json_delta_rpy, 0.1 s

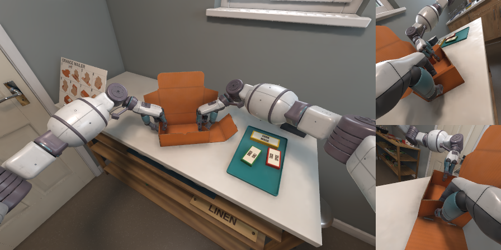R 764 -102 918, -26 21 -94, 8 98 20, 0, tips 19 49 152, 26 66 155, 9 56 78. L 765 110 936, 3 -24 -97, -6 97 -24, 0, tips 23 -45 150, 24 -73 153, 9 -57 78. Base. Head -2 42. Camera 188 -4 1466, 75 -3 -66, -4 -100 0

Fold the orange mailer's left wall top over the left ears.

{"left": {"position": {"x": 0.0, "y": -0.3, "z": -0.5}, "rotation": {"roll": 0.7, "pitch": 0.4, "yaw": 0.0}}}
